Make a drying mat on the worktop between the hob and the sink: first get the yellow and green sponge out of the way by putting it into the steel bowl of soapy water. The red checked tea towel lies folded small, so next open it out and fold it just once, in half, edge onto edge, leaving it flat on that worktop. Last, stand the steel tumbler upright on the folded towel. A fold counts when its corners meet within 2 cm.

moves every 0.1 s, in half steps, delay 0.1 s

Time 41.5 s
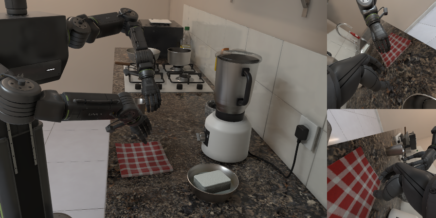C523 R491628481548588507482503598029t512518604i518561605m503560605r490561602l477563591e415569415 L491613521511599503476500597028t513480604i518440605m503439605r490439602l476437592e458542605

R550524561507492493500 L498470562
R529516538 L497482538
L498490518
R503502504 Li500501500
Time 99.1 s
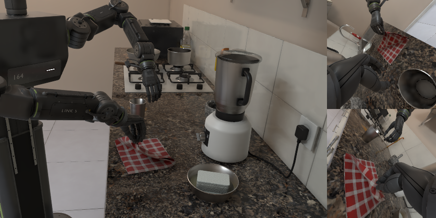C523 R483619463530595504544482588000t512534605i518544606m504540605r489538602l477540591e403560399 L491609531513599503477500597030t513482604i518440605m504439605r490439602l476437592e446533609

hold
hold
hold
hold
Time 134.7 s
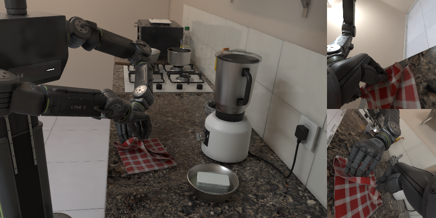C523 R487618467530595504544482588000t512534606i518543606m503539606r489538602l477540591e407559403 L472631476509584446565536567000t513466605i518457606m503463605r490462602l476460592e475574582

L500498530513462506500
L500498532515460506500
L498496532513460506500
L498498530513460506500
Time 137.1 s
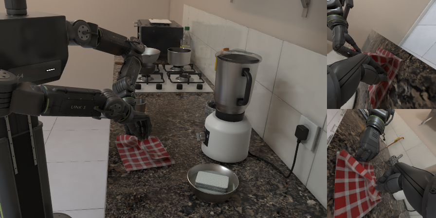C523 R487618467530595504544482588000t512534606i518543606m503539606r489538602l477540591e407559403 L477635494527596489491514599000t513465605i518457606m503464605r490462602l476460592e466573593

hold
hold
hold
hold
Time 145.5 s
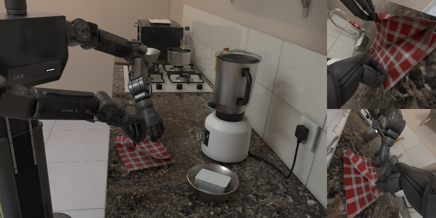C523 R483619463530595504544482588000t512535605i519543606m504540606r489538602l477540591e403560399 L496637500518598510460499592000t514464601i517452604m503452604r489452602l477450592e469575589

Lt500500501i500503500r500503500
Lt500503501i500502500m500500501l500502500
Lt499503501r500502500l500502500
Lt499503501i500501500r500502500l500502500
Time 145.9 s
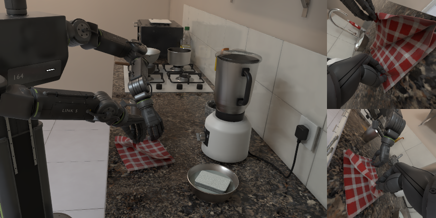C523 R483619463530595504544482588000t512535605i519543606m504540606r489538602l477540591e403560399 L496637500518598510460499592000t514465602i517452605m503453604r489455602l477453592e469575589

Lt500503501
Lt500503501i500499500
hold
hold
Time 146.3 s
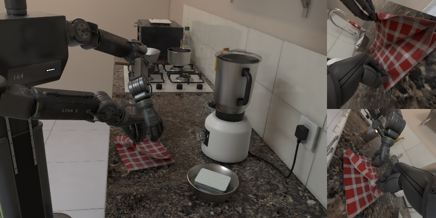C523 R483619463530595504544482588000t512535605i519543606m504540606r489538602l477540591e403560399 L496637500518598510460499592003t513468603i517453604m503453605r489457602l476455592e469575589

Lt500504501i500496501m500496500r500496500l500498500
Lt500505501i500495501m500494500r501493500l500491500
Lr501492500
Lr500493500
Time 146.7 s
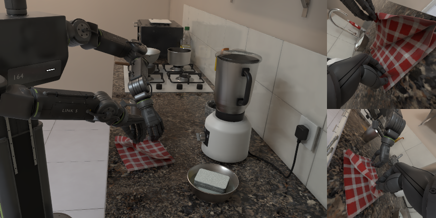C523 R483619463530595504544482588000t512535605i519543606m504540606r489538602l477540591e403560399 L496637500518598510460499592012t513473604i517448605m503448605r490452602l476449592e469575589

Ll500497500
hold
hold
hold
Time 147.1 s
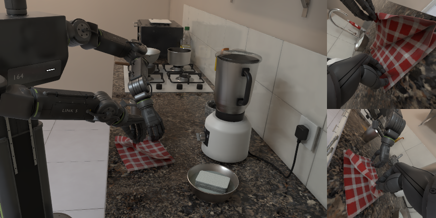C523 R483619463530595504544482588000t512535605i519543606m504540606r489538602l477540591e403560399 L496637500518598510460499592015t513474604i517447605m503447605r489446602l476445592e469575589

hold
hold
hold
hold
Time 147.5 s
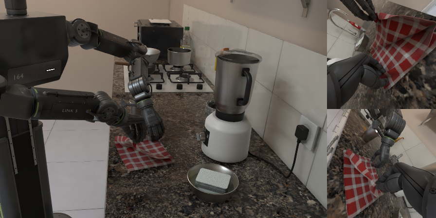C523 R483619463530595504544482588000t512535605i519543606m504540606r489538602l477540591e403560399 L496637500518598510460499592015t513474604i517447605m503447605r489446602l476445592e469575589

hold
hold
hold
hold
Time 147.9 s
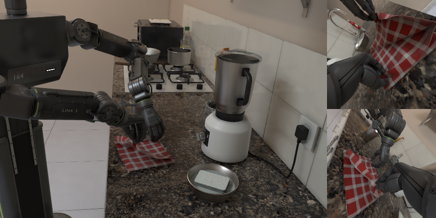C523 R483619463530595504544482588000t512535605i519543606m504540606r489538602l477540591e403560399 L496637500518598510460499592015t513474604i517447605m503447605r489446602l476445592e469575589

hold
hold
hold
hold
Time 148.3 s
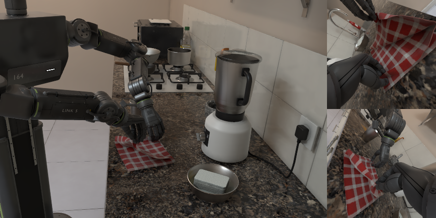C523 R483619463530595504544482588000t512535605i519543606m504540606r489538602l477540591e403560399 L496637500518598510460499592015t513474604i517447605m503447605r489446602l476445592e469575589

hold
hold
hold
hold
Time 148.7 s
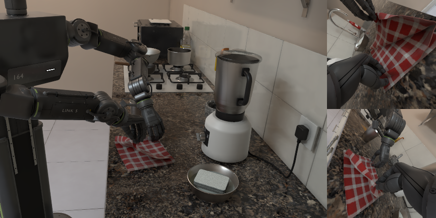C523 R483619463530595504544482588000t512535605i519543606m504540606r489538602l477540591e403560399 L496637500518598510460499592015t513474604i517447605m503447605r489446602l476445592e469575589

hold
hold
hold
hold
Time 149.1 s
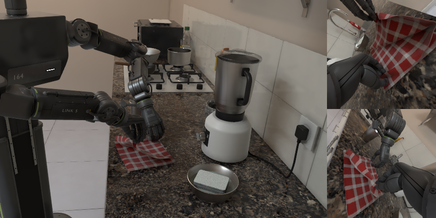C523 R483619463530595504544482588000t512535605i519543606m504540606r489538602l477540591e403560399 L496637500518598510460499592015t513474604i517447605m503447605r489446602l476445592e469575589

hold
hold
hold
hold
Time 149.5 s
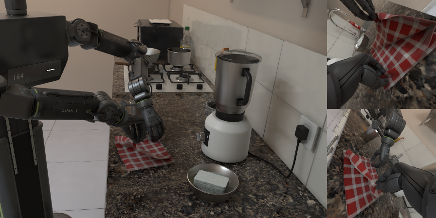C523 R483619463530595504544482588000t512535605i519543606m504540606r489538602l477540591e403560399 L496637500518598510460499592015t513474604i517447605m503447605r489446602l476445592e469575589

hold
hold
hold
hold
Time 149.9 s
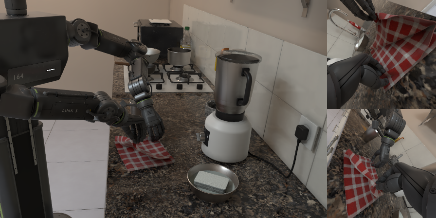C523 R483619463530595504544482588000t512535605i519543606m504540606r489538602l477540591e403560399 L496637500518598510460499592015t513474604i517447605m503447605r489446602l476445592e469575589

hold
hold
hold
hold
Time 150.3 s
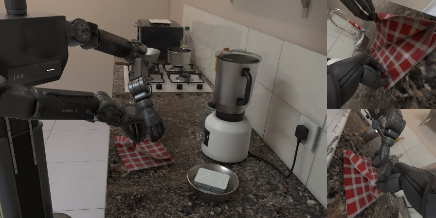C523 R483619463530595504544482588000t512535605i519543606m504540606r489538602l477540591e403560399 L496637500518598510460499592015t513474604i517447605m503447605r489446602l476445592e469575589

hold
hold
hold
hold
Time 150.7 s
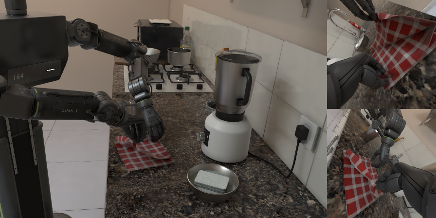C523 R483619463530595504544482588000t512535605i519543606m504540606r489538602l477540591e403560399 L496637500518598510460499592015t513474604i517447605m503447605r489446602l476445592e469575589

hold
hold
hold
hold
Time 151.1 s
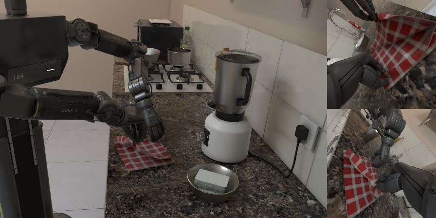C523 R483619463530595504544482588000t512535605i519543606m504540606r489538602l477540591e403560399 L496637500518598510460499592015t513474604i517447605m503447605r489446602l476445592e469575589

hold
hold
hold
hold
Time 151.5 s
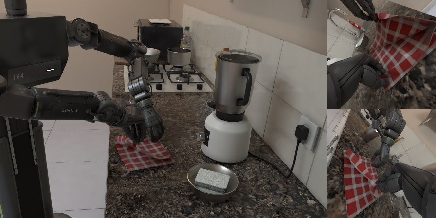C523 R483619463530595504544482588000t512535605i519543606m504540606r489538602l477540591e403560399 L496637500518598510460499592015t513474604i517447605m503447605r489446602l476445592e469575589

hold
hold
hold
hold
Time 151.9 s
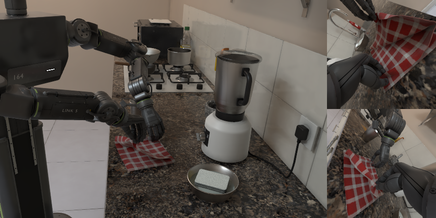C523 R483619463530595504544482588000t512535605i519543606m504540606r489538602l477540591e403560399 L496637500518598510460499592015t513474604i517447605m503447605r489446602l476445592e469575589

hold
hold
hold
hold
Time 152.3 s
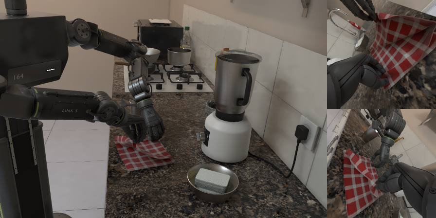C523 R483619463530595504544482588000t512535605i519543606m504540606r489538602l477540591e403560399 L496637500518598510460499592015t513474604i517447605m503447605r489446602l476445592e469575589

hold
hold
hold
hold
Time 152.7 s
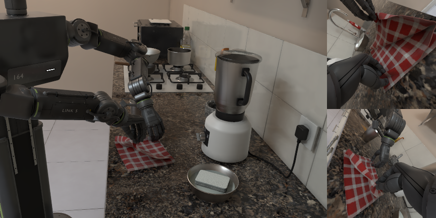C523 R483619463530595504544482588000t512535605i519543606m504540606r489538602l477540591e403560399 L496637500518598510460499592015t513474604i517447605m503447605r489446602l476445592e469575589

hold
hold
hold
hold
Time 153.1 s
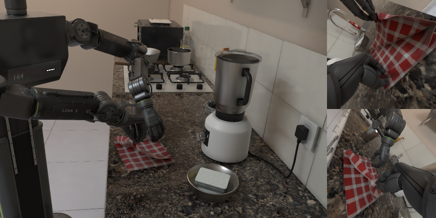C523 R483619463530595504544482588000t512535605i519543606m504540606r489538602l477540591e403560399 L496637500518598510460499592015t513474604i517447605m503447605r489446602l476445592e469575589

hold
hold
hold
hold
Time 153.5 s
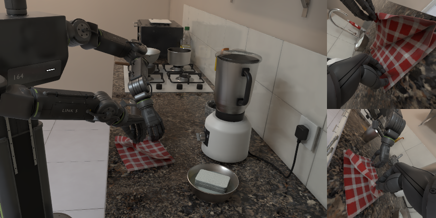C523 R483619463530595504544482588000t512535605i519543606m504540606r489538602l477540591e403560399 L496637500518598510460499592015t513474604i517447605m503447605r489446602l476445592e469575589

hold
hold
hold
hold
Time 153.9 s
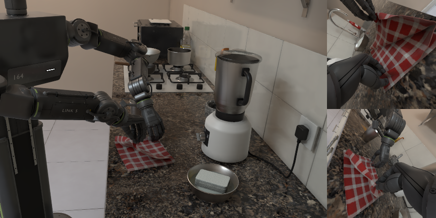C523 R483619463530595504544482588000t512535605i519543606m504540606r489538602l477540591e403560399 L496637500518598510460499592015t513474604i517447605m503447605r489446602l476445592e469575589

hold
hold
Ll501502500
Lt500495500i500505500m500504500r500504500l501506500
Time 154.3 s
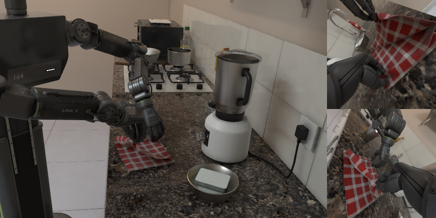C523 R483619463530595504544482588000t512535605i519543606m504540606r489538602l477540591e403560399 L496637500518598510460499592015t513474604i517447605m503447605r489446602l476445592e469575589

Ll500506500
Li500505500m500504500r500504500l500506500
Lt500496500i500505500m500504500r500505500l500506500
Lt500496500i500505500m500504500l500506500
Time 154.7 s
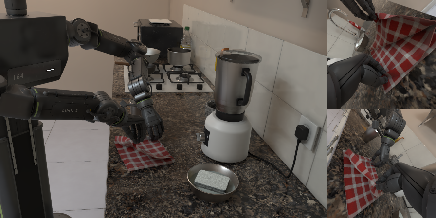C523 R483619463530595504544482588000t512535605i519543606m504540606r489538602l477540591e403560399 L496637500518598510460499592005t513470604i517452605m503451605r489450602l477452592e469575589

Lt500496500i500506499m500505500r500505500l500506499
Lt500495500i500506499m500505500r500505500l500505499
Lt500494500i500506499m500505500r500505500
Lt500493499i500507498m500506500r500505500
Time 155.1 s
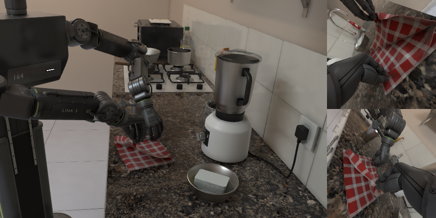C523 R483619463530595504544482588000t512535605i519543606m504540606r489538602l477540591e403560399 L496637500519598510460499592000t513468606i518455606m503456606r489457602l476459591e469575589

Lt500495498i500503499m500504499r500504500
Lt501480493i499511496m501505497
Lt503467485i497518492m501508495
Lt505459478i497522489m501510494
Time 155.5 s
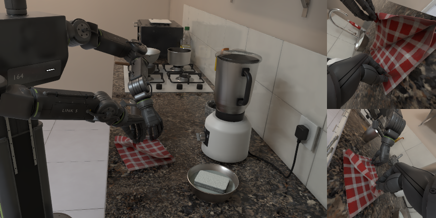C523 R483619463530595504544482588000t512535605i519543606m504540606r489538602l477540591e403560399 L496637500519598510460499592000t513468606i519457606m503458606r489461602l476460591e469575589

Lt504460478i496522489m501510494
hold
hold
hold
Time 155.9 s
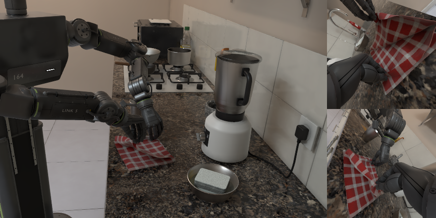C523 R483619463530595504544482588000t512535605i519543606m504540606r489538602l477540591e403560399 L496637500518598510460499592000t513465606i518456606m504459605r489461602l476460591e469575589

hold
R497490496502506500500 L497486504500498500500
R493480493504512501500 L498466512498494500500
R490464487506520501500 L501438522498488502500
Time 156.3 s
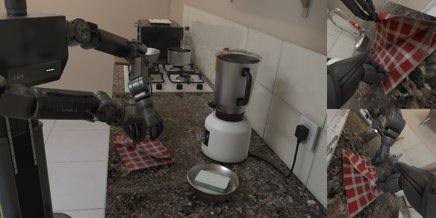C523 R483618462530595504546482587000t512535605i519543606m504540606r489538602l477540591e403560399 L496636500518598510459499591000t513465606i518456606m504459605r489461602l476460591e469574589

R486448484510528501500 L502412533496484503500
R482436482512534502500 L503392541496480503500
R483428480514538502500 L504380547494478503500
R481422477516542502500 L504374549493478505500
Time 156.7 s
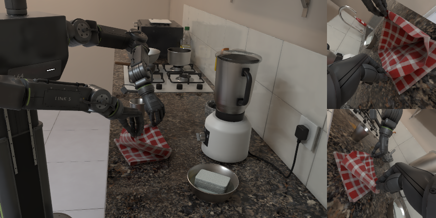C523 R482610460530595504559478578000t512535605i519543606m504540606r489538602l477540591e400553395 L497622505516598509451500587000t513465606i518455606m504459605r489461602l476460591e469563594

R481418479516544502500e465484475 L504370549493478505500
R478410481516544502500e467482477 L500368548493476505500
R478404485516544502500 L496368546495476505500
R475396491518544502500 L492368545495476505500
